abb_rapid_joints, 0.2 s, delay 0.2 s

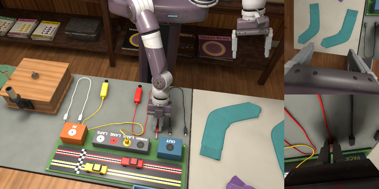R joints -35 64 62 17 -36 21 66, 507 64 17, 38 1 -92, -2 100 0, 13. L joints 32 4 17 135 125 0 15, 342 363 327, 34 20 -92, -10 -96 -25, 94. Torso joints 831. Base. Camera 1037 83 891, -62 -10 -78, -15 99 0
T_ROB_R: MoveAbsJ [-34.8,64.2,62.4,16.8,-35.8,21.4,65.6], vmax, fine, tool0;
T_ROB_R: g_MoveTo 12.7;
T_ROB_L: MoveAbsJ [31.9,4.1,17.2,135.4,124.8,0.5,15.0], vmax, fine, tool0;
T_ROB_L: g_MoveTo 94.0;
Set_torso [830.7];
Set_base [0.0,0.0,0.0];

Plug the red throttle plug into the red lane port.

T_ROB_R: MoveAbsJ [-34.4,52.0,70.5,20.5,-42.9,21.0,60.8], vmax, fine, tool0;
T_ROB_R: g_MoveTo 0.0;
